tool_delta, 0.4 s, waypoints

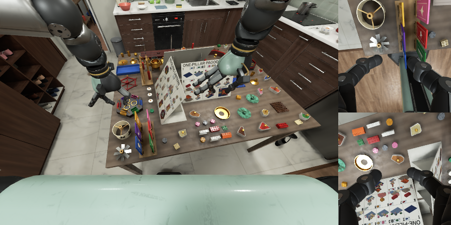R 199 309 315, 0 100 0, -100 0 0, 36, tips 0 -28 144, 23 98 133, 0 25 147, -23 98 133. L -217 374 307, 0 100 0, 100 0 0, 35, tips 0 28 145, 23 -103 129, 0 -25 146, -23 -103 129. Base. Head 0 56. Camera 725, 0 83 56, 100 0 0

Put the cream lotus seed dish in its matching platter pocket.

R467501571499500455500t500500500i500505495m500500500r500505495 L501565541501500455501t500500500i500500499m500500500r500500499 E501499
